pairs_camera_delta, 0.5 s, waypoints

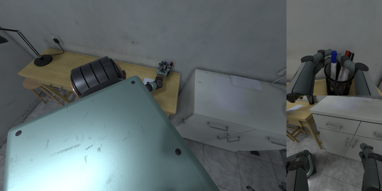R 550 411 448, -3 -38 92, 100 -7 0, 126, tips 0 -75 146, 12 74 147, -12 74 147. L 191 -270 872, 38 -81 45, 92 34 -18, 8, tips 0 12 145, 12 -12 146, -12 -13 146. Camera 741, 0 -50 -86

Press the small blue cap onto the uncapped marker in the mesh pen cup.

R: position x=+0 y=-1 z=+0 rotation rx=-0.1 ry=+0.0 rz=+0.0 | L: position x=-2 y=+6 z=+7 rotation rx=-0.9 ry=-0.3 rz=+0.2 grip=-8 thumb thumb_x=+0 thumb_y=-23 thumb_z=-12 index index_x=+0 index_y=+18 index_z=-8 middle middle_x=+0 middle_y=+19 middle_z=-9
